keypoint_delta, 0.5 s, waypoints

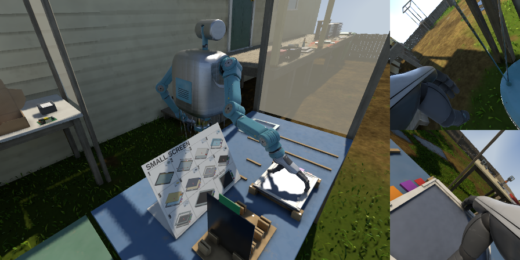R 386 656 643, 1 100 -1, 72 -1 -70, 96, tips 15 -36 107, 21 130 107, 4 130 108. L -68 938 1619, 0 100 0, -89 0 -46, 40, tips 15 -19 125, 21 -75 125, 4 -75 126. Base. Camera 1552, -2 50 87, 100 4 0

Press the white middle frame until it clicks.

R500522500500499500500499500t501499499i500500500m500500500 L500500500496500498504500502t500500499i500500500m500500499 B500500500
